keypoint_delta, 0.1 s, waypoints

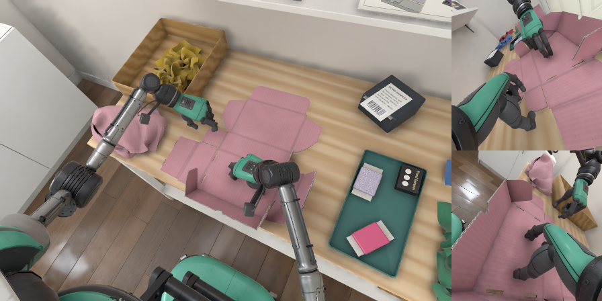R -81 759 273, 0 100 2, -80 -1 61, 79, tips 15 -2 124, 24 92 126, 6 93 125, -10 41 64, -22 39 58. L -211 729 457, 12 99 -4, -94 13 33, 32, tips 15 -14 114, 15 -79 116, 6 -44 74, -10 -40 66, -21 -39 59. Base. Camera 776, -17 88 45, 98 19 0

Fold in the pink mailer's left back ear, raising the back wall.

R502513499495501500503501496t500502500i500501500m500501501r500500500l501500499 L501522502505500499496501503t500499493i500501492m499500500r500500501l500500501 B500500500
